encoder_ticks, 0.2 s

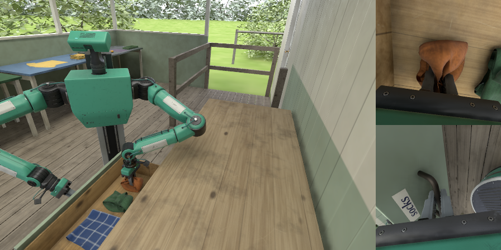R joints 76 59 -122 118 -112 6 91, 445 -152 685, 23 73 -64, -39 -53 -75, 10. L joints 72 34 -109 122 61 -74 148, 382 105 666, 0 0 -100, 80 -60 0, 14. Torso joints 535. Base. Camera 1298 106 1493, -84 28 -47, 31 95 3
2910,2724,661,3395,779,2120,3083,10,2870,2436,802,3441,2741,1201,3734,14,535,0,0,2048

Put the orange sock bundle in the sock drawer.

2914,2726,657,3395,784,2118,3082,0,2865,2435,800,3436,2735,1204,3730,8,535,0,0,2048
